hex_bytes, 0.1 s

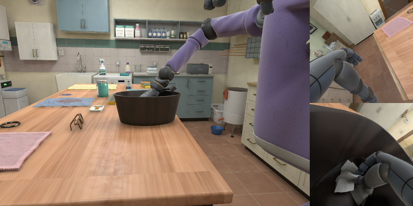R -32 245 803, -2 100 1, -91 -1 -41, 0, tips 17 31 107, 26 45 108, 7 45 108. L 127 -80 305, 0 100 0, 92 0 40, 83, tips 17 11 104, 26 -92 107, 7 -92 107. Camera 274, 0 23 97, 100 -2 0

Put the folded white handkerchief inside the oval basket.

7FD7FB7E28028057C6FFF800800800800800800800800800800800800800800800000800800800800800800800800800
